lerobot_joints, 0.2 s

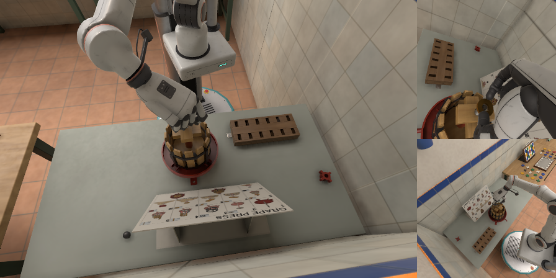R joints 39 14 101 16 82 -121, 527 -200 287, -6 5 -100, 72 70 -1, 17, tips 24 39 155, 25 91 156, 9 64 89, -15 61 80, -31 59 72. Torso joints 501. Base. Camera 883 -268 806, -44 19 -88, 39 92 0
{"j1.pos": 38.6, "j2.pos": 14.2, "j3.pos": 100.9, "j4.pos": 16.3, "j5.pos": 81.9, "j6.pos": -120.9, "grip.pos": 12, "thumb_x.pos": 24.2, "thumb_y.pos": 39.4, "thumb_z.pos": 154.9, "index_x.pos": 24.8, "index_y.pos": 91.1, "index_z.pos": 156.5, "middle_x.pos": 9.0, "middle_y.pos": 64.0, "middle_z.pos": 89.1, "ring_x.pos": -14.7, "ring_y.pos": 60.7, "ring_z.pos": 79.6, "little_x.pos": -31.1, "little_y.pos": 59.4, "little_z.pos": 72.1, "t1.pos": 501.3, "forward.pos": 0.0, "left.pos": 0.0, "turn_left.pos": 0.0}

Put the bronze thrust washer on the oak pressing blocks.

{"j1.pos": 38.7, "j2.pos": 14.5, "j3.pos": 101.7, "j4.pos": 16.9, "j5.pos": 80.8, "j6.pos": -121.3, "grip.pos": 1, "thumb_x.pos": 24.7, "thumb_y.pos": 46.5, "thumb_z.pos": 152.5, "index_x.pos": 25.7, "index_y.pos": 84.2, "index_z.pos": 154.0, "middle_x.pos": 9.0, "middle_y.pos": 64.1, "middle_z.pos": 89.0, "ring_x.pos": -14.6, "ring_y.pos": 60.5, "ring_z.pos": 79.6, "little_x.pos": -30.2, "little_y.pos": 59.0, "little_z.pos": 72.5, "t1.pos": 501.4, "forward.pos": -0.2, "left.pos": -0.1, "turn_left.pos": 0.0}
